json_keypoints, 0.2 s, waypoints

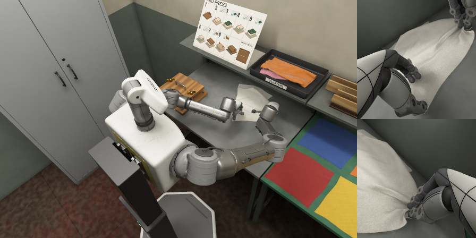R 827 -102 807, 21 5 -98, 94 26 21, 0, tips 17 40 135, 26 53 135, 6 52 136, -11 47 60. L 693 52 805, 1 0 -100, -96 -26 -1, 49, tips 13 -18 134, 26 -83 136, 7 -84 135, -11 -43 71. Base. Camera -179 -552 2050, 37 53 -76, 71 -69 -14
{"right": {"points": [802.7, -108.1, 924.2, 817.9, -104.9, 804.8, 836.8, -99.6, 809.0], "thumb": [16.7, 39.8, 135.3], "index": [26.1, 52.7, 135.2], "middle": [5.8, 51.9, 136.0], "ring": [-10.6, 46.7, 60.3]}, "left": {"points": [691.6, 51.7, 924.7, 659.8, 42.4, 804.3, 726.4, 60.6, 805.1], "thumb": [13.3, -18.2, 134.0], "index": [25.8, -83.3, 135.6], "middle": [6.8, -83.7, 135.2], "ring": [-10.6, -43.2, 71.4]}, "base": [0.0, 0.0, 0.000]}

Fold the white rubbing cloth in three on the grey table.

{"right": {"points": [802.8, -108.0, 924.1, 817.9, -105.0, 804.6, 836.9, -99.7, 808.9], "thumb": [19.5, 63.9, 126.3], "index": [22.7, 43.2, 131.3], "middle": [5.4, 41.5, 130.2], "ring": [-10.6, 46.0, 60.7]}, "left": {"points": [691.4, 53.5, 919.8, 660.7, 45.1, 799.1, 726.9, 63.2, 800.6], "thumb": [13.6, -18.2, 134.0], "index": [25.7, -83.4, 135.6]}, "base": [0.0, 0.1, 0.000]}
